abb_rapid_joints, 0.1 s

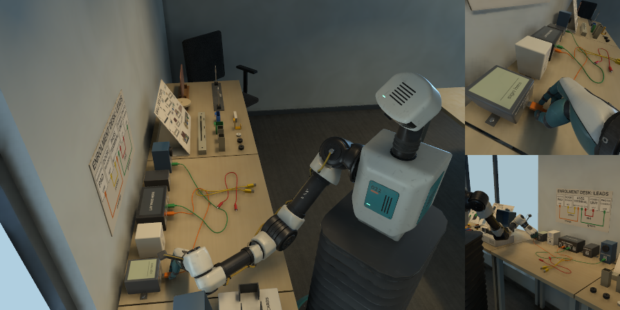R joints 37 10 64 -34 -97 126, 545 -456 37, 37 -24 -90, -60 -80 -3, 5, tips 16 33 124, 15 60 126, 7 45 64, -10 42 57, -22 41 52. Torso joints 305. Base. Camera 902 224 1048, -57 -59 -58, -71 70 -1
MoveAbsJ [37.1,10.5,64.1,-34.1,-96.6,126.1], vmax, fine, tool0;
g_MoveTo 5.0;
Set_thumb [16.0,32.5,124.1];
Set_index [15.4,60.2,125.9];
Set_middle [6.9,44.7,64.5];
Set_ring [-10.1,42.3,57.2];
Set_little [-21.9,41.0,52.2];
Set_torso [305.5];
Set_base [0.0,0.0,0.0];

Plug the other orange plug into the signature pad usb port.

MoveAbsJ [37.6,10.6,63.2,-33.9,-96.5,126.2], vmax, fine, tool0;
g_MoveTo 0.0;
Set_thumb [16.0,40.6,122.1];
Set_index [16.5,51.3,123.7];
Set_middle [6.8,44.8,64.1];
Set_ring [-10.6,42.8,56.5];
Set_little [-21.7,41.0,52.6];
Set_base [-0.1,0.0,0.0];
